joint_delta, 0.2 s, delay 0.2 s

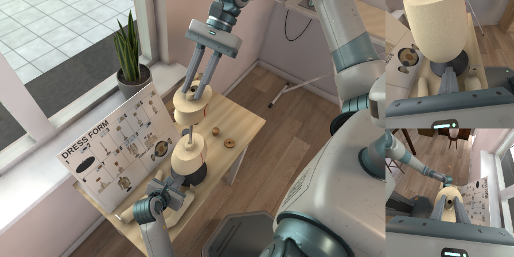R joints 120 38 -94 116 -50 55 -20, 470 7 465, -5 63 -77, 100 7 0, 28. L joints 6 24 -18 121 -116 82 -44, 458 67 29, 13 -75 -65, -99 -17 0, 0. Torso joints 684. Base. Camera 194 383 948, 34 -48 -81, -79 -62 4

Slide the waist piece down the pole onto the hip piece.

R439506425562397403511472 L500498495494491501500500 B500500500
